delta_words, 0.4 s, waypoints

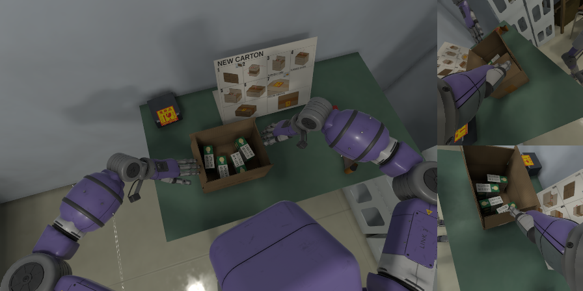R 245 787 294, 37 89 -25, -74 45 50, 28, tips 56 104 75, 25 140 102, 4 153 102, -18 145 98. L -166 826 185, -11 99 -3, -94 -11 -31, 29, tips 55 -104 74, 27 -144 97, 4 -153 103, -18 -147 96. Base. Camera 987, 0 94 35, 100 0 0

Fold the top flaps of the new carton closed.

R left 42 down 13 near 12 tipaway 0 open 1t500500500i502505493m500500500r500500500 L right 37 down 25 away 10 tipaway 1 tipright 4 open 1t500500500i500500500m500499498r500500500 B500500500
